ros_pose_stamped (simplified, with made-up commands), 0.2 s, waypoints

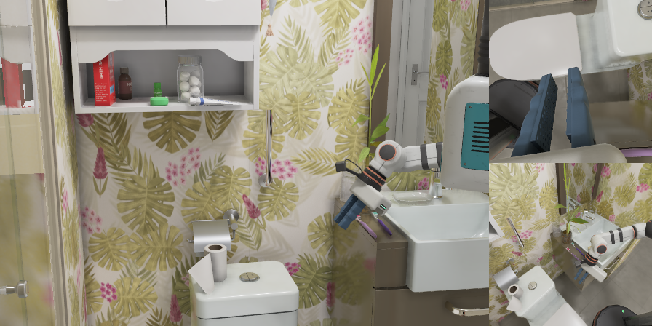R 419 -285 176, 49 35 -80, 70 -70 12, 18. Camera -78 1199 707, 45 -86 -24, -89 -46 0
pose: {position: {x: 0.4194, y: -0.2845, z: 0.1764}, orientation: {x: -0.868, y: -0.381, z: -0.310, w: 0.068}}
gripper: {position: 0.0180}

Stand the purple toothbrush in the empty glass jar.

pose: {position: {x: 0.4174, y: -0.2968, z: 0.1733}, orientation: {x: -0.898, y: -0.317, z: -0.300, w: 0.054}}
